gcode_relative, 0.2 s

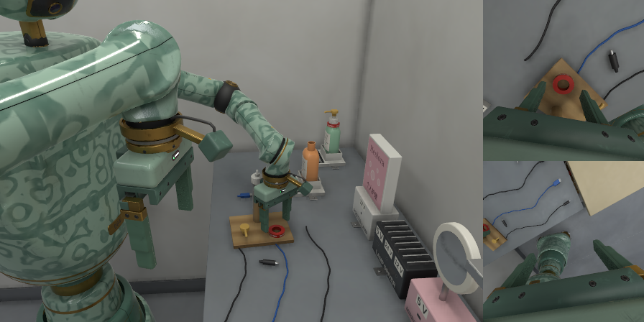R 401 -216 344, 0 0 -100, 0 -100 0, 110. L 472 218 49, 0 1 -100, -61 -79 -1, 66. Base. Camera 599 -565 637, -23 86 -46, 97 25 -3

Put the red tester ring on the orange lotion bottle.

T2 G91 G1 X1.4 Y-1.1 Z-7.6
